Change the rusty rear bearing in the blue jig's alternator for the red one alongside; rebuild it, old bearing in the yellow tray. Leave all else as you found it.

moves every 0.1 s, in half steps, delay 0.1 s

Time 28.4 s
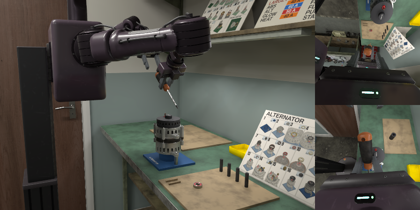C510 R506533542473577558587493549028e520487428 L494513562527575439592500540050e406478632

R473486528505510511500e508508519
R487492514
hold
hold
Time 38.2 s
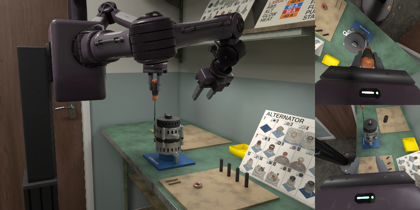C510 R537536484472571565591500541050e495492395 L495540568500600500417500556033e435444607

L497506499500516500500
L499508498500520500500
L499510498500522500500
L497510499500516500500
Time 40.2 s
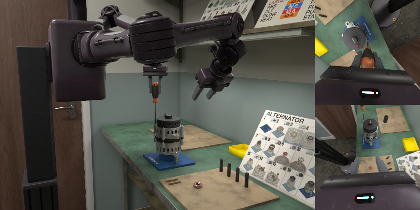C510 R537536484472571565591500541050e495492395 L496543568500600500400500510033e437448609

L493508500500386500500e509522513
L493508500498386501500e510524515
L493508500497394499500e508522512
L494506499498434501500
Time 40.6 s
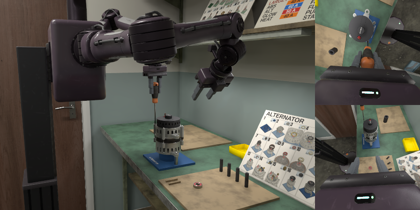C510 R537536484472571565591499541050e495492395 L496543568500600501427501431033e438451611

L494506499498476501500
hold
hold
L494506499498452501500
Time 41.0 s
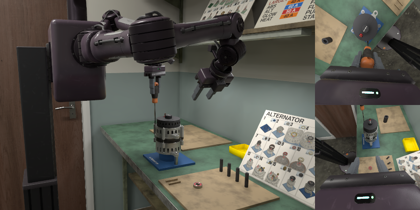C510 R537536484472571565591500541050e495492395 L495543568501600501442501418033e439453612

L494506499497402499500e505508504
L496506498496384501500e503502501
L496506498497384499500
L496506498497384499500e504504499
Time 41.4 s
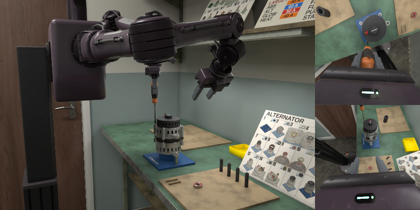C510 R537536484472571565591499541050e495492395 L495543568500600501497501400033e439453612

L497506499497382499500e502500499
L499506498497384499500
L499506498497384499500e503504501
L497506499497382499500e500500500
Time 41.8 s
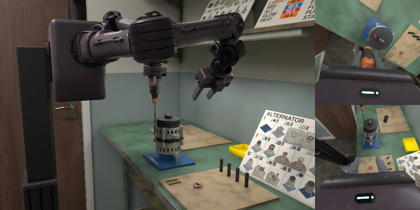C510 R537536484472571565591499541050e495492395 L495543567500600501575501434033e439454612

L497506499499382498500
L497506499499384498500e503502501
L498506501499384498500e500498500
L498506501499382498500e502508503
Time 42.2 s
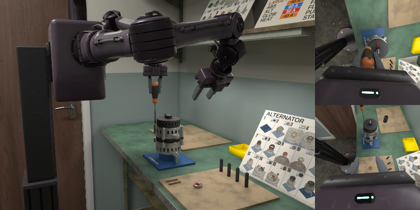C510 R537536484472571565591499541050e495492395 L495543567500600500596500526033e439453612

L498506501499382498500e502502499
L497506502499382498500
L497508502499382498500e507514507
L497508502498384501500e504502499
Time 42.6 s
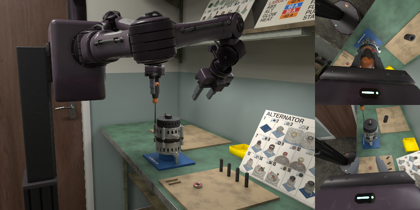C510 R537536484472571565591499541050e495492395 L495543567500600500540499591033e439454613

L497508502498392501500e502498496
L496508501500432500500e504502499
L496508501500476500500
hold
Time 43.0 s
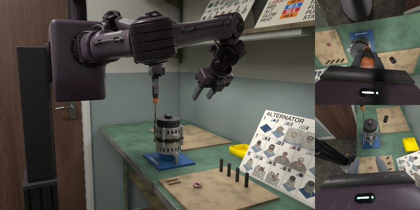C510 R537536484472571565591500541050e495492395 L496543567500600500481500598033e439453612

hold
L495498503498506501500
L495488503498514501500
L495484503500524500500
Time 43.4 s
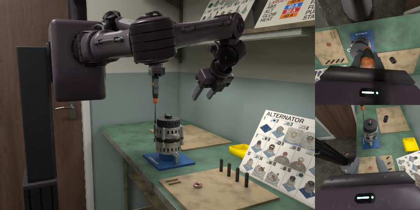C510 R537536484471571565591500541050e495492395 L496543568500600500482500598033e439453613

L496484501500540500500
L494492499500568500500e498486489
L496496501500594500500e498482487
L498498501500606500500
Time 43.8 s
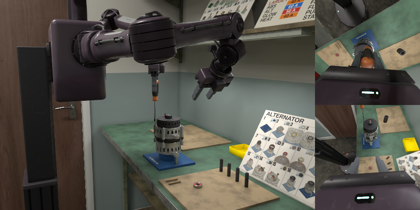C510 R537536484472571565591499541050e495492395 L495540568500600500523500597033e437451612

L498498501500608500500e498484487
L497500502500608500500
L497498502499610498500e495482486
L496498501499610498500
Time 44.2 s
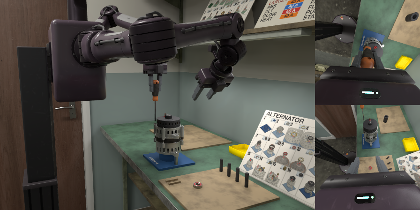C510 R537536484471571565591500541050e495492395 L496540568499600500587501550033e436448609

L496498501502608499500e497480482
L496500501502608499500
L497498502500608500500e497482482
L497498502500608500500
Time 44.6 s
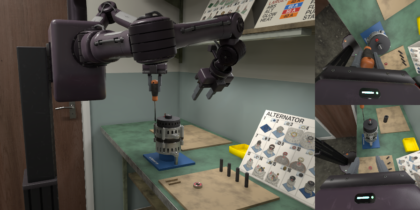C510 R537536484472571565591500541050e495492395 L495540568500600500595500470033e435443606

L497498502500610500500e502498496
L497500502500610500500
L498500501500608500500e506504501
L497498499500608500500
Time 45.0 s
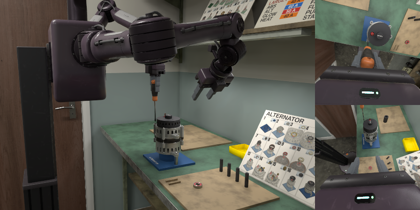C510 R537536484472571565591500541050e495492395 L495541568500600500542500409033e434442604

L496498501498608501500e504502499
L496498501500608500500
L498498501499608498500e503500498
L497498502500610500500e506506505
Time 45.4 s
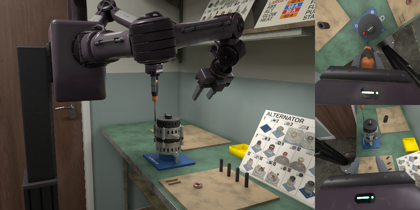C510 R537536484471571565591500541050e495492395 L495540568500600500471500404033e434441604

L497500502500610500500
L497500502500608500500e506504501
L496498501500600500500
L497498499500564500500
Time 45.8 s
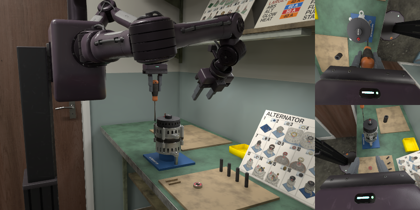C510 R537536484472571565591500541050e495492395 L496541568500600500410500456033e434442605

hold
L496498501500504500500
hold
hold
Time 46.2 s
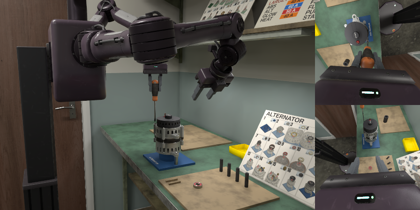C510 R537536484471571565591500541050e495492395 L496540568500600500401500484033e434441604

L497506502
L498512501
L498512501
L498510501500492500500
L496508501500452500500
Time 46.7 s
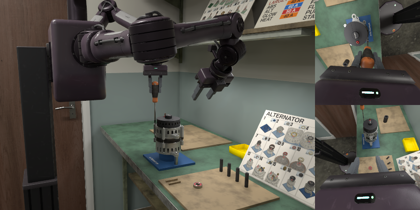C510 R537536484472571565591500541050e495492395 L496542568500600500401500484033e435442604

L494506502499410498500
L494506502499390498500
L497506502497386499500e511524516
L497506502497384499500
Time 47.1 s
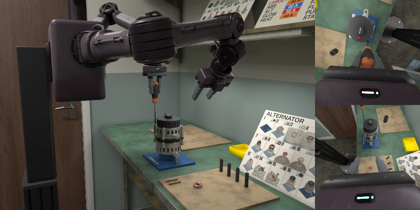C510 R537536484472571565591499541050e495492395 L495543568500600501426501433033e436446607

L496506501500384500500
L497506499500384500500e510522510
L497506499499384498500
L496506501499386498500
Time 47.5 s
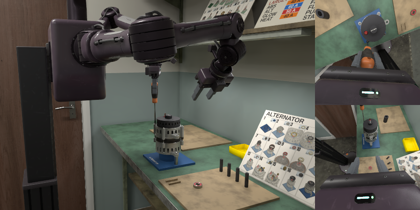C510 R537536484471571565591500541050e495492395 L495543568499600500503500400033e438450610

L497506502499386498500e508520512
L498506501499384498500
L498506501499384498500e506504498
L498506501499386498500e502498496
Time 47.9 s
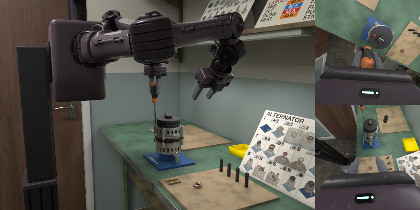C510 R537536484472571565591499541050e495492395 L495543568500600500578500438033e439454613

L497506502502386499500
L497506502502386499500e503502501
L497506502499384498500e502500499
L497506502500384500500
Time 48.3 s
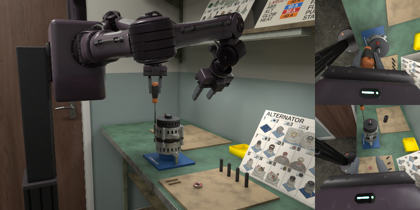C510 R537536484472571565591500541050e495492395 L495543568500600500598500519033e439453612

L497506502500384500500e504502499
L497506502500384500500e502498496
L496506501502386499500
L496506501500386500500e509518506
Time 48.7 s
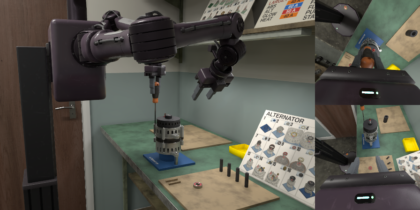C510 R537536484471571565591500541050e495492395 L496543568500600500549500587033e439453613

L495506503500392500500e503500498
L495506503500432500500e501490494
L495506503500476500500
hold
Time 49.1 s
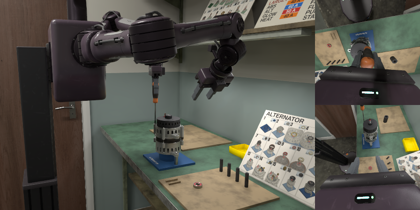C510 R537536484472571565591500541050e495492395 L496543568500600500483500599033e439453613

hold
L496496501500506500500
L496488501500514500500
L496484501500524500500
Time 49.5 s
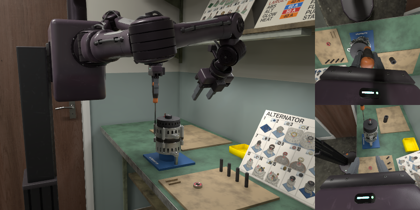C510 R537536484472571565591500541050e495492395 L496543568500600500480500598033e438453613

L496486501500540500500
L496492501500570500500e498484487
L496496501500596500500e497480485
L497498502500606500500
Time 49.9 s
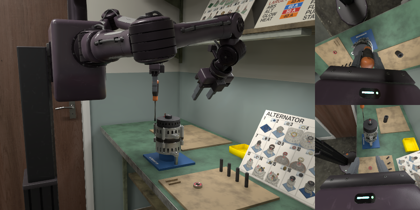C510 R537536484472571565591500541050e495492395 L495540568500600500514500599033e437451611

L497500502500608500500e498484487
L497500502500608500500
L497498502502608499500
L496498501500608500500e499480484
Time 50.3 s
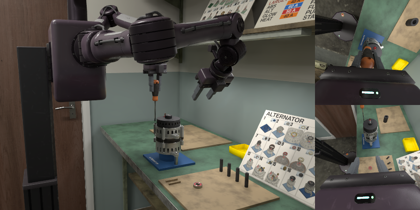C510 R537536484471571565591500541050e495492395 L495540568500600500581500558033e436447609

L496498501500608500500
L496498501499608498500e496482483
L497500502499610498500
L497498502500610500500e503496493
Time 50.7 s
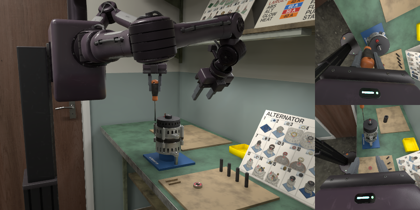C510 R537536484472571565591500541050e495492395 L495540568500600500599500490033e435443606

L497498502500608500500
L498500501500608500500e504502499
L497500499500610500500
L497498499499608498500
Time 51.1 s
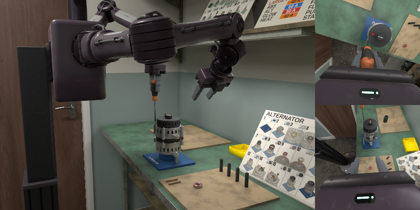C510 R537536484472571565591500541050e495492395 L495540568500600500551500414033e434442605

L496498501499608498500e503502501
L496498501500608500500
L497498502500610500500e507504500
L497498502500610500500
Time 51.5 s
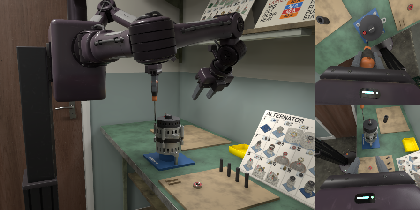C510 R537536484472571565591499541050e495492395 L495540568500600500482500402033e434441604

L497500502500608500500e503500498
L496498501500608500500e507506503
L497498499500602500500
L498498501500564500500
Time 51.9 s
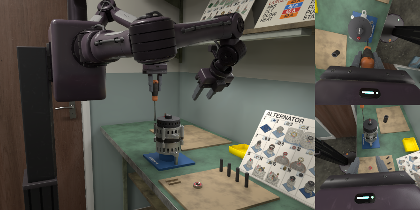C510 R537536484471571565591500541050e495492395 L495540568500600500410500456033e434442605

L497498502500522500500
hold
hold
L497506502
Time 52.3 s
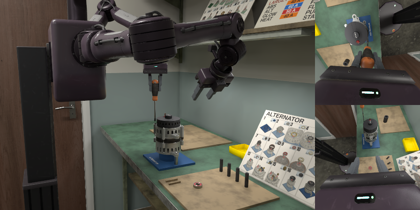C510 R537536484471571565591500541050e495492395 L496540568500600500401500483033e434441604

L497512502
L496514501
L496512501500494500500
L496508501500454500500
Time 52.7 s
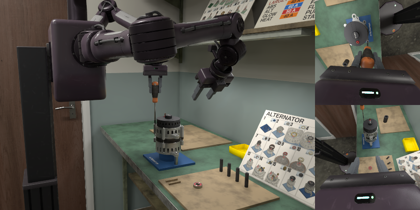C510 R537536484472571565591500541050e495492395 L496543568500600500402500482033e435442604

L496506501500410500500
L494506502498388501500
L495506503497384499500e509524516
L496506501497386499500
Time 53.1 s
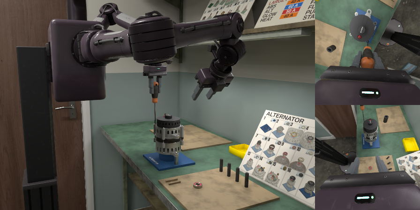C510 R537536484472571565591499541050e495492395 L495543568500600500433500426033e436445607

L496506501500384500500
L497506499500384500500e511522512
L497506499500384500500
L496506501499386498500
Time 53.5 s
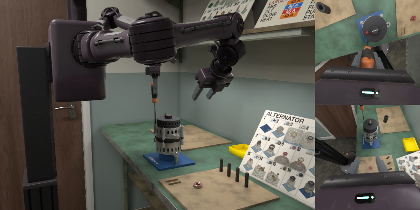C510 R537536484472571565591500541050e495492395 L495543568500600500514500401033e437449610

L497506502499386498500e507520514
L497506502499384498500
L497506502499384498500e506508501
L497506502500384500500e502500496
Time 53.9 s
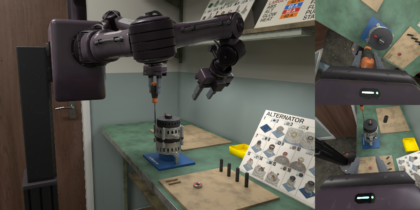C510 R537536484472571565591499541050e495492395 L495543568500600500584500446033e439453613

L497506499500386500500
L497506499500386500500e506506501
L497506502500384500500e503496498
L497506502499384498500
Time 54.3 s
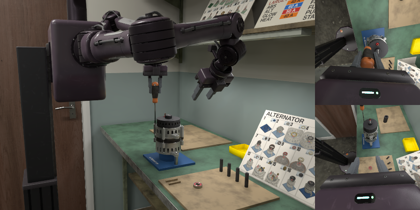C510 R537536484472571565591500541050e495492395 L495543567500600500598500518033e439453612

L497506502500384500500e504504499
L497506502500384500500e503496493
L497506502500386500500
L496506501500386500500e509516506
